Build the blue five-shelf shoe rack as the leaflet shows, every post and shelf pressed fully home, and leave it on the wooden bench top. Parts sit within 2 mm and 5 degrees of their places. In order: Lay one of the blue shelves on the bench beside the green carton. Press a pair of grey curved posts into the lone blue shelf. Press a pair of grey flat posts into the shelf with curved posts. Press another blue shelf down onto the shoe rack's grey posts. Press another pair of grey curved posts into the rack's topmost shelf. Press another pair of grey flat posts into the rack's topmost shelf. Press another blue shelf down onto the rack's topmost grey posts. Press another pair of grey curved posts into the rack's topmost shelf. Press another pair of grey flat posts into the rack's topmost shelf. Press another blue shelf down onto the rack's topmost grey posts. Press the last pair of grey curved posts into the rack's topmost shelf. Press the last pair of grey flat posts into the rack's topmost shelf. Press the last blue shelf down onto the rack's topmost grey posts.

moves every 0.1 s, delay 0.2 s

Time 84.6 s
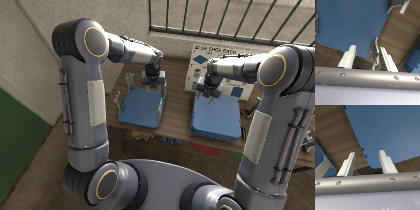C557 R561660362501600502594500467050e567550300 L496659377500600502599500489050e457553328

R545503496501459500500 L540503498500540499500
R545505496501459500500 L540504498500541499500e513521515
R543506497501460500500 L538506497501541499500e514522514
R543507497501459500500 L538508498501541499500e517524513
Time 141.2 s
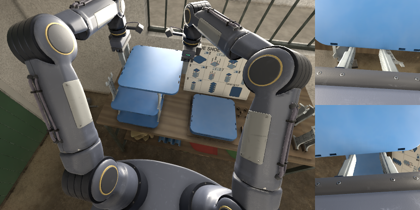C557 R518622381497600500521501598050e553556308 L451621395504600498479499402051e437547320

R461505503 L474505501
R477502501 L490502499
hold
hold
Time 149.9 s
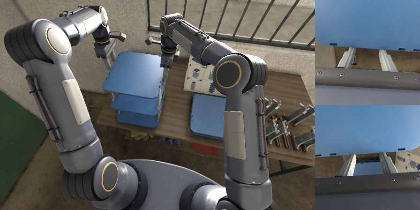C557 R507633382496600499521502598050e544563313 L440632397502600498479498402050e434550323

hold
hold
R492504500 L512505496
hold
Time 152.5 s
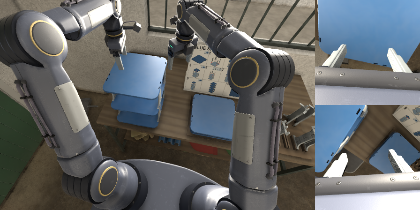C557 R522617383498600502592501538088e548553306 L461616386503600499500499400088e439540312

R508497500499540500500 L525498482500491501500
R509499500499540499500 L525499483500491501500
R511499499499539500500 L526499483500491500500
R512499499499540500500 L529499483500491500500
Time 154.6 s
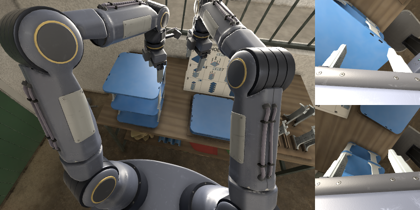C557 R537616384500600500536500407088e547553306 L495615368500600499536499407088e450536306

B501498497
R500499499 B506492490
B512483479
B518473467
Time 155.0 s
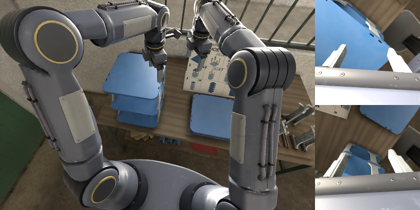C557 R538616384500600500536500407088e548553306 L495615368500600500536499407088e451536307

B524464457
B529456447
B532450440
B534446435
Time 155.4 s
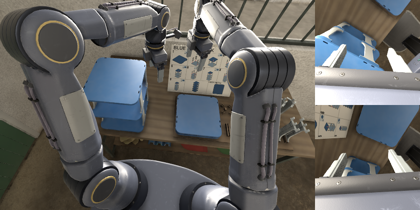C557 R538616384500600500536500407088e547553306 L495616368500600499536499407088e451536307

B535444433
B535443432
B535444433
B533447436
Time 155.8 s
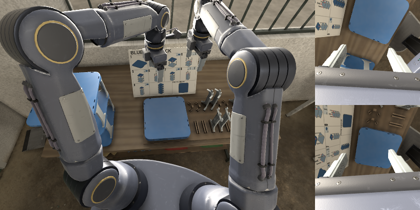C557 R537616383500600500536500407088e547553305 L495616367500600499536499407088e450536306

B531451440
B528456447
B524465457
B519473466
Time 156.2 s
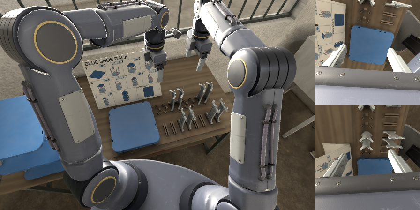C557 R537616383500600500536500407088e546553305 L494615367500600499536500407088e449536306

B512483478
B506491489
hold
hold
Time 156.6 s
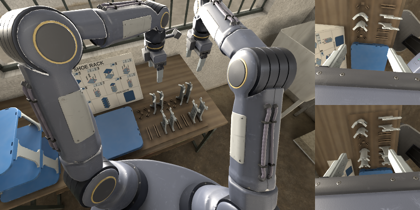C557 R537616383499600500536500407088e545553305 L494615367500600499536500407088e449536306

hold
hold
hold
hold
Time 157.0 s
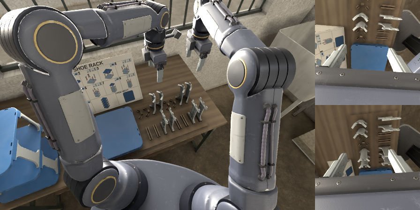C557 R537616384500600500536500407088e547553306 L495615368500600499536499407088e450536306

hold
R498510501 L498510501
R495522504 L495522504
R493537506 L492537506
R492546507 L492546507
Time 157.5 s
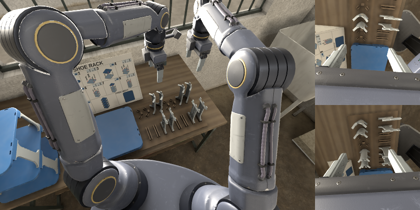C557 R537619384500600500536500407088e546555307 L494618368500600500536500407088e451537308

R492553507 L491552507
R492554508 L492554507
R494553507 L495553507
R496549506 L497549506
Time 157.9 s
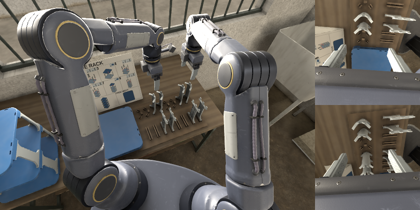C557 R533642388500600499536499407088e543563313 L490641372500600499536499407088e453542316

R498538504 L498538505
R499526503 L499526503
R500512501 L499512501
R500503499 L500503499
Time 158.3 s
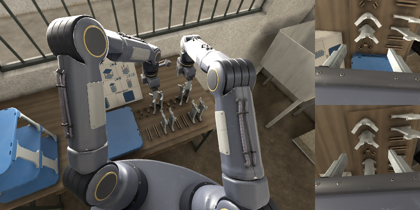C557 R532658390500600499536499407088e542572318 L489658374500600499536499407088e456549324

hold
hold
hold
hold
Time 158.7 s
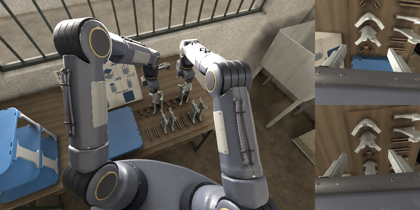C557 R532660391500600500536500407088e542572318 L489660375500600499536499407088e457549325

hold
L501498499
hold
L501499499
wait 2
R498510498 L499510498
R497521497 L498522496
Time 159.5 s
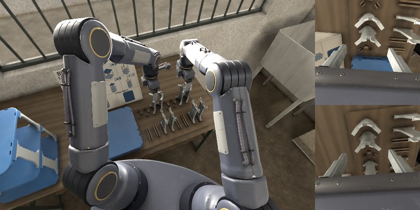C557 R532660391500600500536500407088e542572318 L489659375500600499536500407088e457549325

R497532497 L497533497
R499536498 L499538498
R500533498 L500534499
R500524499 L500525499501500500500
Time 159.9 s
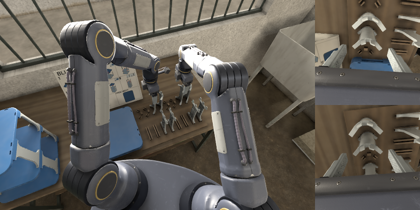C557 R530670390500600500536500407088e541578321 L488670374500600499536499407088e459555330

R500512499 L500512499
R500503499 L500503498
hold
R500499498500499500460 L500499499500500500460
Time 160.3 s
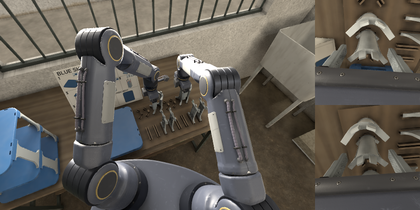C557 R530679390500600500536500407088e541582322 L488679374500600500536500407088e461559333

R500499499500500500460 L501499499500500500460
R501499499500500500460 L501499499500500500460
hold
R500499498500500500460 L500499499500500500460
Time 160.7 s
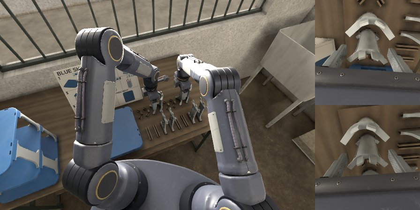C557 R530679390500600500536500407088e541582322 L489679374500600500536500407086e461559333

R500499499500500500460 L500499499500500500490
R500499499500500500490 L500499499500500500490
R500500499500500500490 L500499499500500500490
R500500499501500500490
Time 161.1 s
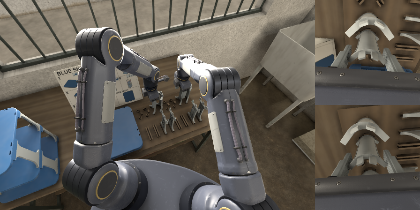C557 R530679390500600500536500407067e541582322 L489679374500600500536500407067e461559333

hold
hold
R500499499500500500500
hold
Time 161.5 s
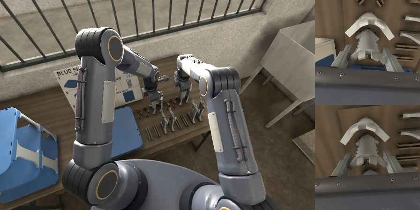C557 R530679390500600500536500407067e540582322 L488679374500600500536500407067e461559333

hold
R501489499 L500489499
R501476499 L500476499
R500462499 L501462499
R500452499 L501452499
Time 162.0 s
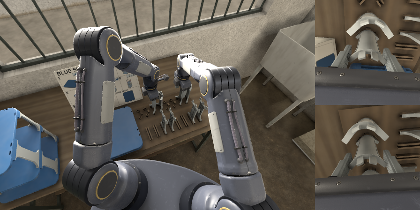C557 R530675390500600500536500407067e541579321 L488675374500600500536500407067e459556331

R500442499 L501442499
R500438498 L500439499
R500444498 L499444499500499500500
R500452497 L499452501500496500500
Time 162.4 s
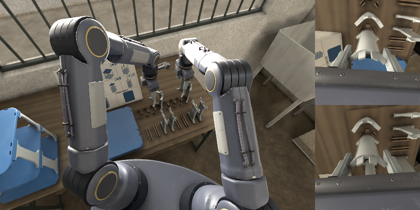C557 R530652390500600500536500407067e542568316 L489652374500600500536500407067e454546321

R498456493500501500500 L496456505500488500500
R496457488500502500500 L493458509500479500500
R494459482500502500500 L490459513500471500500
R494460480500503500500 L490459517500465500500
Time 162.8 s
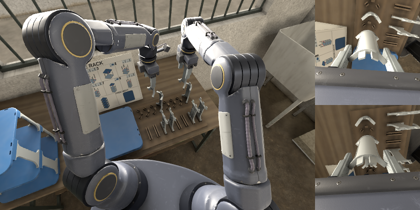C557 R529632388500600500535500406067e542560311 L487632376500600500551500414067e451540314

R495463479500503500500 L491462518500462500500
R496465478499503500500 L491465519500461500500
R496468478499503500500 L491468518500461500500
R496469478500503500500 L492469518500461500500
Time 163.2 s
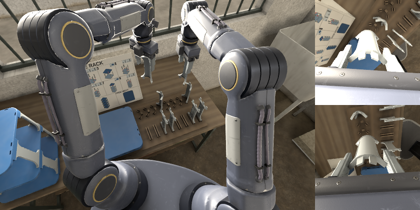C557 R527616379500600500531500405067e542550302 L483616385500600500588500453067e453540313

R496469477500503500500 L491469516500463501500
R495468477500503500500 L490468514500465501500
R494472481500502500500 L492473509500472500500
R495479486 L493479505500480500500
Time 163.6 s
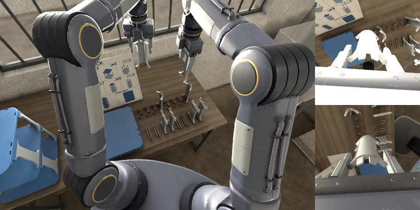C557 R525603370500600500526500404067e542542293 L479602392500600500600500507067e457542316

R498488492499501500500 L496489502500490500500
L499496500
hold
hold
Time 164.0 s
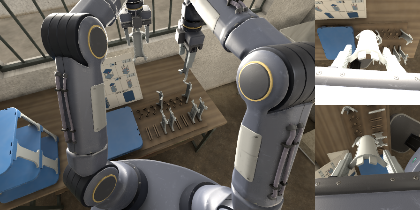C557 R523597367500600499525499403067e542541291 L477597394500600500597500525067e458543318

hold
B500503505
L500499499 B501508514
B501513525
B501518535
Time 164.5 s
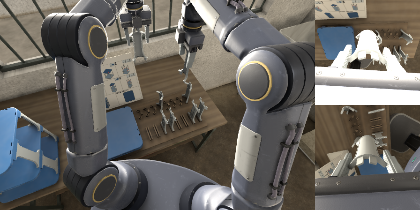C557 R523597367500600500525500403067e541541292 L477597394500600500597500525067e456543318

B501524545
B502529554
B502532561
B501536569
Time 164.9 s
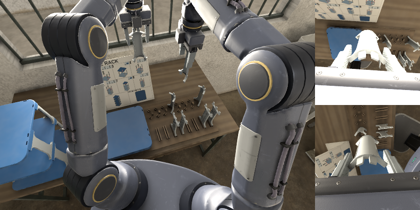C557 R523597367500600499525500403067e539541292 L477597394500600500597500525067e454543317

B501538573
B501541578
R499499498 B501543580
B501544582
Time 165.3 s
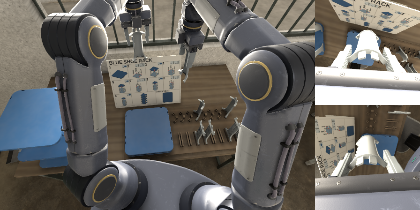C557 R523597367500600499525499403067e542540290 L477597394500600500597500525067e457543317

B501543581
R501499498501500500500 B501542581
B501539575
B502537571
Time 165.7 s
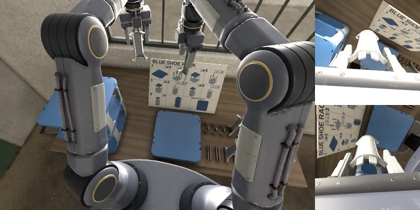C557 R523598366500600499525499403067e539540292 L477597394500600500597500525067e454543316

B502535565
B501531558
B501527551
B501522542
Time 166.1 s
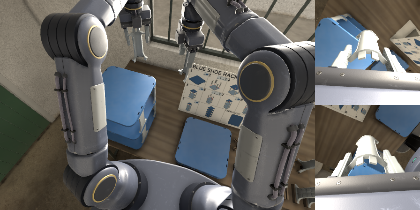C557 R523598367500600500525500403067e543540290 L477597394500600500597500525067e458543317

B501517533
B501511522
B501506512
hold
